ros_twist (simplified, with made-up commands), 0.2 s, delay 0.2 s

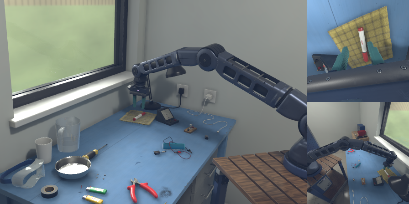R 982 428 846, -1 0 -100, 69 72 -1, 46. Camera -777 944 1506, 89 -31 -32, -31 -95 6

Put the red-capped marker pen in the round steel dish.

twist: {linear: {x: 0.000, y: 0.000, z: 0.000}, angular: {x: 0.00, y: 0.00, z: 0.00}}
gripper: {position: 0.046}
